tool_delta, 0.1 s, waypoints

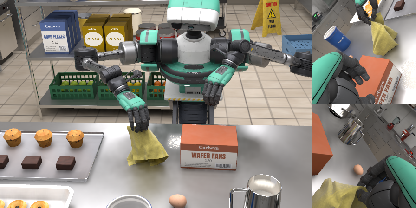R -73 707 1121, 17 95 -25, 62 -30 -73, 0, tips 15 43 123, 21 56 125, 4 54 124, -13 51 122, -28 52 109. L 185 674 1242, -11 99 -9, 73 14 67, 26, tips 15 -26 124, 21 -67 125, 4 -68 125, -13 -68 122, -27 -70 109. Camera 872, -2 48 88, 100 4 0

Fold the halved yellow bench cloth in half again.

R497521500493495519500t501505498i500496499m500499500r500501500l500500500 L500500500500500500499t500500500i500500500m500500500r500501500l500500500
